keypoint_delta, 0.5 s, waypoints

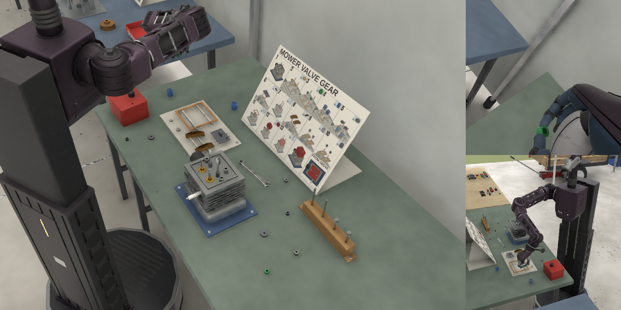R -188 927 1452, 1 100 1, 75 -1 67, 3, tips 15 27 90, 16 48 91, 5 36 57, -8 34 51, -18 34 46. Base. Camera 1080, 1 70 71, 100 -1 0

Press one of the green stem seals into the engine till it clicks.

R474410451502500504498500495t500503499i500496499m500501499r500501499l500500499 B500500500
